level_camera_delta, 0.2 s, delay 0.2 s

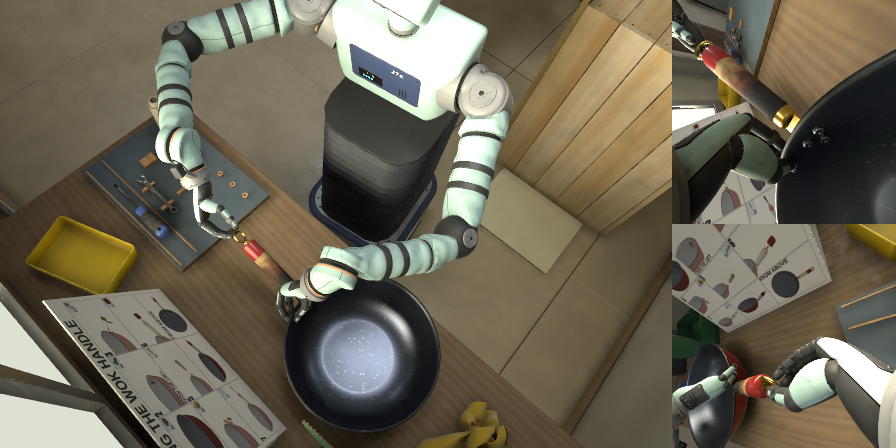R -160 916 427, 86 13 -50, -39 81 -45, 8, tips 14 29 104, 18 51 105, 3 50 104. L -26 987 262, -2 84 -54, 86 -26 -44, 0, tips 13 -34 103, 18 -42 104, 3 -43 103. Base. Camera 1070, 6 90 44, 100 -6 0

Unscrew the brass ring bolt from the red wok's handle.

R487496509565529447507t499497501i500503500m500504501 L500499500500500500501t508459469i497526482m502520483 B500500500
